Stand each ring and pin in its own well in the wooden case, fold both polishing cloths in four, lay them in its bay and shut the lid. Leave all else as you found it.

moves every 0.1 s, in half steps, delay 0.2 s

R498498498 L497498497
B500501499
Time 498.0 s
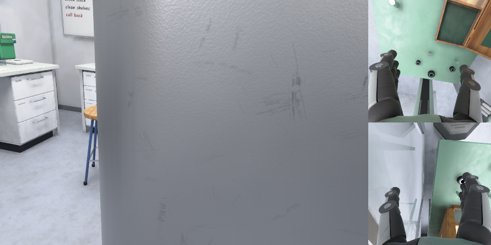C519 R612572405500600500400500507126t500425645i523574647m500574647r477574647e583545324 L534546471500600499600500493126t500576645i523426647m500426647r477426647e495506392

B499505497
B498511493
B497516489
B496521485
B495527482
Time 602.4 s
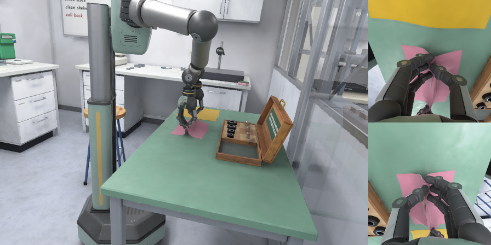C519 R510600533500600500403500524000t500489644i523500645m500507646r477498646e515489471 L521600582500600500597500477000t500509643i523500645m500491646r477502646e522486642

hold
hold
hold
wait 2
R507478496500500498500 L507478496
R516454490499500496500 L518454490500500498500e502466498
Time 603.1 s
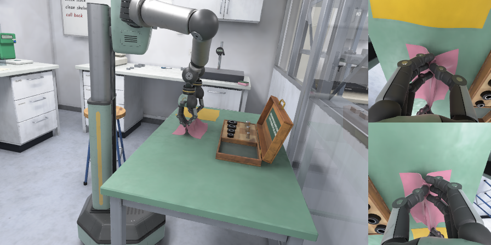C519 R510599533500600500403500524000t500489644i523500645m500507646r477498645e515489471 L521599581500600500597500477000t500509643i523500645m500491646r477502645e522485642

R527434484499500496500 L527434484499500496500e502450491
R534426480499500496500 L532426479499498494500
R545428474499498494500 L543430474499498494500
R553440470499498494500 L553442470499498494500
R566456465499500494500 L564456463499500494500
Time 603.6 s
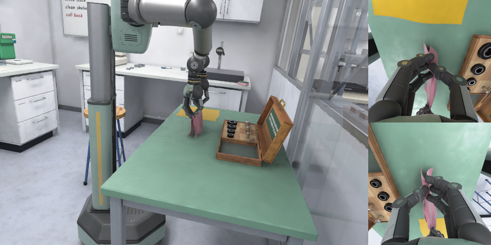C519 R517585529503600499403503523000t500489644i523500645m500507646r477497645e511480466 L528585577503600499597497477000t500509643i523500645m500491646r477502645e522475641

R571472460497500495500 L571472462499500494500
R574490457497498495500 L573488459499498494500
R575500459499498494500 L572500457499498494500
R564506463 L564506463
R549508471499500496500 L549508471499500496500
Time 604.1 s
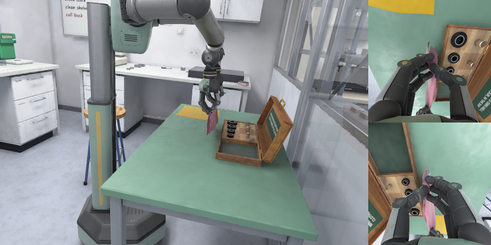C519 R536577518508600498403508522000t500489644i523500645m500507646r477497645e505474459 L547577566508600498597492478000t500509643i523500645m500491646r477502645e521471632

R521510485499500494500 L520510487498500492500
R492514500498500490500e500504500 L490516500498500490500
R463524510497500486500 L463526510497500488500
R448536514497500484500 L446536514497500484500e506514525
R439542513497500484500 L440540515494500483500e505518523
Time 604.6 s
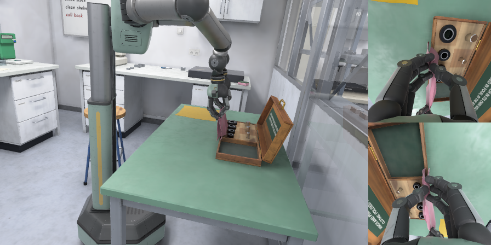C519 R543580513514599497403514522000t500489644i523500645m500507646r477497645e503475458 L554581561513599497597487479000t500509643i523500645m500491646r477503645e520474624

R438542514496500482500 L438542514494500483500e504522518
R438540514496500482500 L438540514497500484500
R436538514497500484500 L436538516497500484500
R436536516497500484500e500546508 L436536516497500484500
R434536517497500484500e498554509 L434538517497500484500e494546501
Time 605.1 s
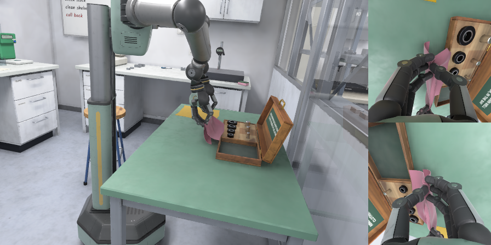C519 R528591517529596494407529521000t500489644i523500645m500507646r477497645e502483457 L539591565528596494593471479000t500509643i523500645m500491646r477503645e521479630

R434536517496500482500e496558509 L436536514497500484500e495562505
R434536517496500482500e494560510 L434538515497500484500e493578506
R434534519497500484500e508546519 L436534516497500484500e488576503
R436534516497500484500e549524555 L436534516497500484500e482578502
R445528512497500486500 L445528512497500486500e480572500
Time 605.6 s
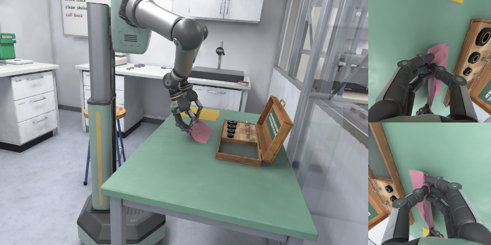C519 R511602521542590491412543520000t500490644i523500645m500507647r477497645e502498460 L522602568542590490588457480000t500508643i523500645m500491646r477503645e520492631

R461520509497500488500 L459524511497500488500e483554496
R479510509 L477512507
R491502504
hold
hold
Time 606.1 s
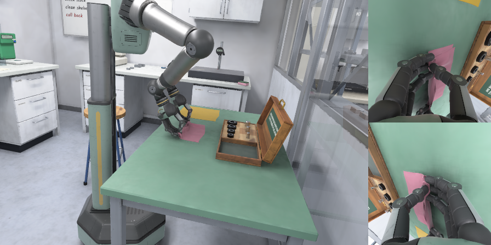C519 R501607523551586489417552519000t500490644i523500645m500507647r477497645e513504475 L511608571550586488584449481000t500508643i523500645m500491646r477503645e516508630

hold
Ri500501500r500500499
Rt500501499i500506501m500500499r500507501e496506499 Lt500501500i500494501m500499500r500494501
Rt500494500i500514502m500507500r500516502 Lt500508501i500485501m500493500r500484501
R498498500t500490501i500517502m500511500r500516501 Lt500512502i500483502m500491501
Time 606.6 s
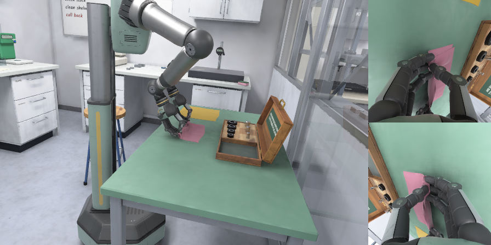C519 R501607523550586489416551519000t500490644i523500645m500507647r477497645e513504474 L511607571550586489584449481000t500508643i523500645m500491646r477503645e516508630

Rt500490501i500514501m500511500r500516501 Lt500511502i500486502r500483501
Rm500507500 Li500492501m500495500
Li500496500
Rr500503500
hold
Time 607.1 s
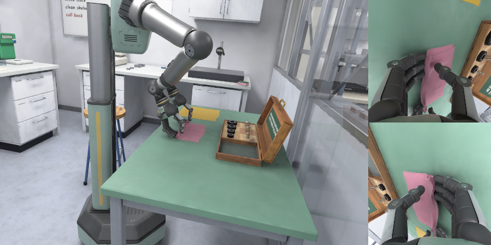C519 R501607523550586489416551519021t500480645i523518647m500519646r477517647e512505474 L511608571550586489584449481020t500519645i523482647m500482647r477483647e516508630

hold
R498496502e492504492 L498496502
Re490506490
R496496501
Re489512494
Re482524492
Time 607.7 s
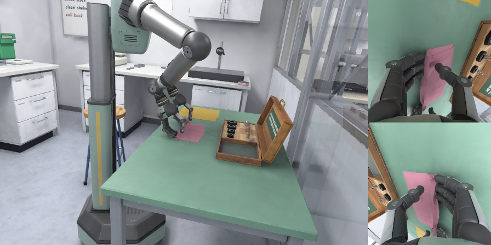C519 R500607523550586489416551519022t500479645i523519647m500519646r477519647e511506473 L511607571550586489584449481022t500520645i523481647m500481646r477481647e516508630

Re480526492
Re480524492
Re478526493
Re478528495
R498492502500500502500t500497500i500503500m500503500r500503500 L493490504t500503500i500497500m500497500r500498500
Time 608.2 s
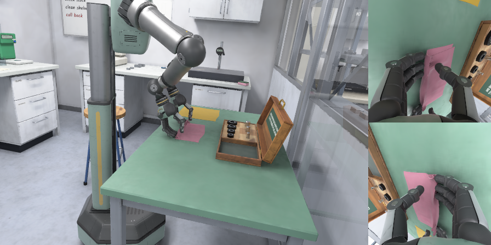C519 R500607523550586489416551519022t500479645i523519647m500519646r477519647e507512471 L511607571550586489584449481022t500520645i523481647m500481646r477481647e516508630

R493478506503502512500t500494500i500506500m500506500r500506500e461500464 L483472506t500506500i500494500m500494500r500494500
R492464508505502521500t500491500i500509500m500509500r500509500e440502444 L479458515t500509500i500491500m500491500r500491500
R496460509506502527500t500489500i500511500m500511500r500511500e474494473 L484452540501500504500t500510500i500490500m500490500r500490500e515462521
R503464516508506525500t500488500i500512500m500512500r500512500e536466513 L501456567503500512500
R509474521507520515500e572454539 L524474591505500515500
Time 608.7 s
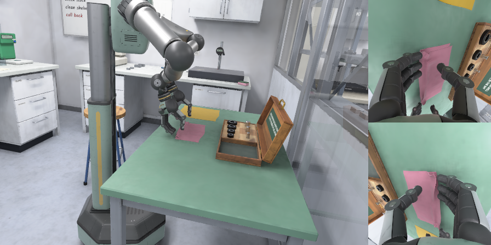C519 R499602523540591491411541521035t500473645i523526647m500526646r477526647e497515463 L508601573549586488584449481034t500526645i523475647m500475646r477475647e516507630

R510486518506532509500e570458548 L539488602504500518500
R508490517506536507500e553468544 L541490603504502520500
R507492515505536505500e540472534 L539488600504502518500
R507496515507536503500e535472529 L538486598504502518500
R511498514507536505500e528470526 L539488600504502520500
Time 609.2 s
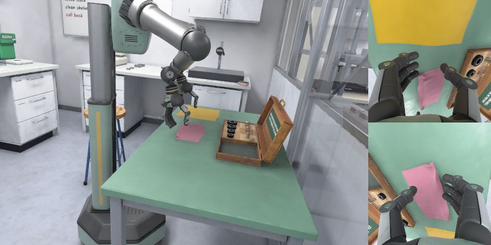C519 R502598527527596490415528544055t500463645i523535647m500536646r477536647e510506471 L517596598536593492591463479046t500532645i523469647m500469646r477469647e519493659

R514498517507536505500e528468523 L541490602504500520500
R515498521507536505500e525470521 L543490603504500518500
R515498519507536505500e520470518 L543490603504502518500
R515498519507536505500e520468518 L541490602504502518500
R514498517507536505500e516472515 L541490600504502518500
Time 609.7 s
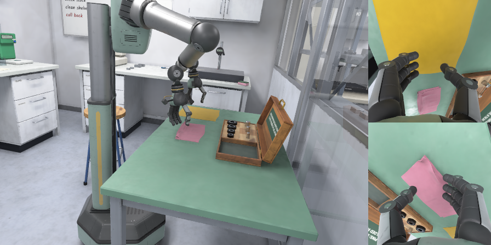C519 R505597532519597489434521572055t500463645i523536647m500536646r477536647e518499479 L528593626519598495595480477046t500532645i523469647m500469646r477469647e508481688

R514500517507536505500e510482506 L541496600506502517500
R514500515507536505500e502492500 L537510592506500517500e487506515
R516498515507534505500e500494498 L531524577505500515500
R516498517508534507500 L519534547
R514500517508536507500 L506534519e503528495
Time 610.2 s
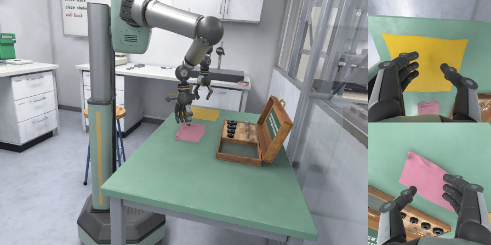C519 R509598536512599490461514591055t500463645i523536647m500536646r477536647e521493482 L538594652503600499597497475046t500532645i523469647m500469646r477469647e499477699

R512500516507536505500 L499520504e502524498
R512500516507536503500 L498504498500500500500e502512498
R514498515509536504500 L498498498
R516498515509534504500
R514500515507534505500
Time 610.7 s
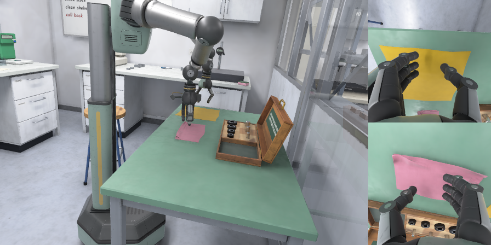C519 R514598541504600494493506600055t500463645i523536647m500536646r477536647e521493481 L540599656500600499597500475046t500532645i523469647m500469646r477469647e499482699

R511500514505530505500
R508498510505524503500
R503498505502514502500
R501498504502508500500
hold
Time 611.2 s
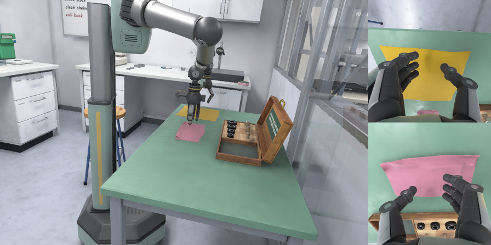C519 R517598545500600499520501598055t500463645i523536647m500536646r477536647e520494480 L540599656500600500597500475046t500532645i523469647m500469646r477469647e499482699

hold
R500500498
hold
hold
L498498498
hold
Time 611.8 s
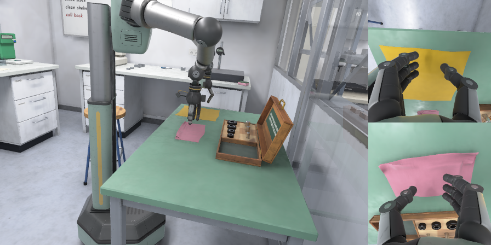C519 R517598545500600500522500598055t500463645i523536647m500536646r477536647e520494479 L540599656500600500597500475046t500532645i523469647m500469646r477469647e499482699

hold
R498514498500498500500 L500498498
R498532498500496500500
R499540496500494500500
R499540496500494500500
R497534497
R498524498
